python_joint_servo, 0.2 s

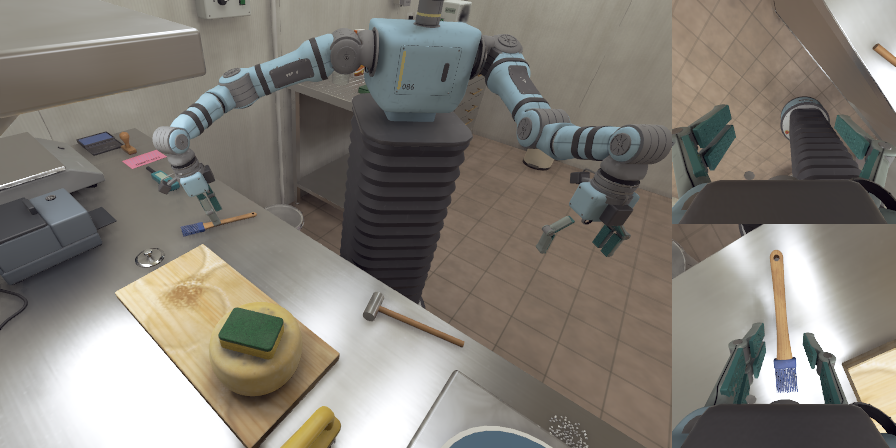R joints -5 71 60 86 -88 -138, 231 -570 44, -8 24 -97, 95 31 0, 49. L joints 68 0 46 0 -114 0, 552 212 186, 0 0 -100, 0 -100 0, 120. Torso joints 456. Camera 1026 -328 639, -78 10 -62, 8 100 5
right.servo_j([-0.081, 1.242, 1.050, 1.495, -1.528, -2.413])
right.gripper.move(0.049)
left.servo_j([1.194, 0.000, 0.802, 0.000, -1.997, 0.001])
left.gripper.move(0.120)
torso.move(0.456)

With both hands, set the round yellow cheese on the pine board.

right.servo_j([-0.124, 1.295, 1.079, 1.564, -1.523, -2.398])
left.servo_j([1.195, -0.001, 0.800, -0.001, -1.996, 0.001])
